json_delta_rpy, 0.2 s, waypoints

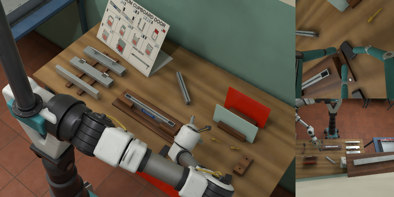R 500 -310 76, 58 21 -79, -74 -27 -62, 44, tips 0 -28 200, 25 14 200, -25 14 200. Base. Camera -410 -686 1569, 51 34 -79, 55 -84 0

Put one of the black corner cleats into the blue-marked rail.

{"arm": {"position": {"x": 9.6, "y": 3.7, "z": -18.4}, "thumb": {"thumb_x": 0.0, "thumb_y": -0.2, "thumb_z": 0.0}, "index": {"index_x": -0.4, "index_y": 0.1, "index_z": -0.4}, "middle": {"middle_x": 0.4, "middle_y": 0.1, "middle_z": -0.4}}}
